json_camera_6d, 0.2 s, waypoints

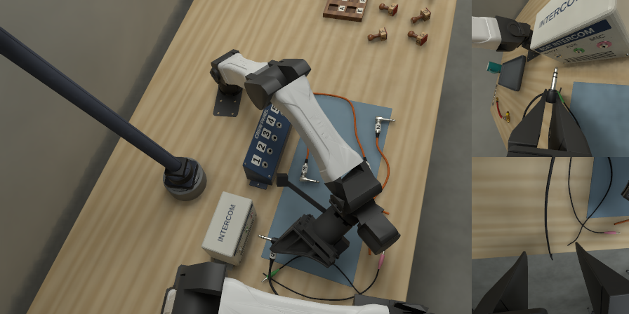R 198 304 643, 20 41 89, 19 -91 38, 75. L 82 183 780, -64 71 30, 32 -11 94, 12. Camera 855, -16 -44 -88
{"right": {"position": [0.198, 0.304, 0.643], "rotation": [-0.963, -0.091, 0.255, 0.185, -0.908, 0.376], "gripper": 0.075}, "left": {"position": [0.082, 0.183, 0.780], "rotation": [-0.698, -0.698, 0.159, 0.324, -0.109, 0.940], "gripper": 0.012}}

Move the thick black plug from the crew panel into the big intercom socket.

{"right": {"position": [0.198, 0.304, 0.643], "rotation": [-0.963, -0.091, 0.255, 0.185, -0.908, 0.376], "gripper": 0.075}, "left": {"position": [0.076, 0.201, 0.795], "rotation": [-0.680, -0.720, 0.142, 0.295, -0.090, 0.951], "gripper": 0.002}}
